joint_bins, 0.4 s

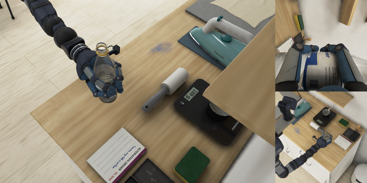R joints 10 -6 98 -4 -2 45, 515 -69 1094, 99 -11 1, -8 -70 71, 14, tips 0 -20 142, 10 -4 137, -2 11 138, -9 1 138. Torso joints 531. Base. Camera 767 -295 1597, -34 44 -83, 73 68 5

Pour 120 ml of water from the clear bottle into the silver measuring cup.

127 129 128 129 128 128 0 128 128 128 128 128 128 128 128 128 128 128 128 128 68 101 128
